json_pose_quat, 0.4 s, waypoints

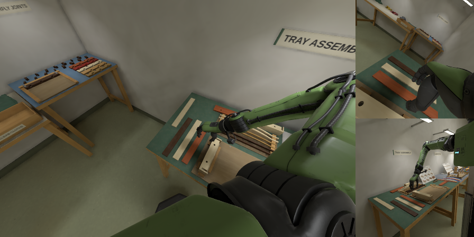R 365 -305 132, 1 3 -100, 80 60 2, 52, tips 15 13 124, 24 80 125, 6 80 125, -10 40 66. Base. Head -23 52. Camera 117 -31 724, 57 -24 -78, -39 -92 0
{"arm": {"position": [0.365, -0.305, 0.132], "rotation": [0.004, -0.448, -0.894, -0.015], "gripper": 0.052, "thumb": [0.015, 0.013, 0.124], "index": [0.024, 0.080, 0.125], "middle": [0.006, 0.080, 0.125], "ring": [-0.010, 0.040, 0.066]}, "base": [0.000, 0.000, 0.000], "head": [-0.400, 0.899]}

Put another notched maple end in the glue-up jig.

{"arm": {"position": [0.367, -0.304, 0.131], "rotation": [0.007, -0.448, -0.894, -0.014], "thumb": [0.015, 0.014, 0.124], "index": [0.024, 0.081, 0.125], "middle": [0.006, 0.081, 0.125], "ring": [-0.010, 0.040, 0.065]}, "base": [0.100, 0.002, 0.040]}
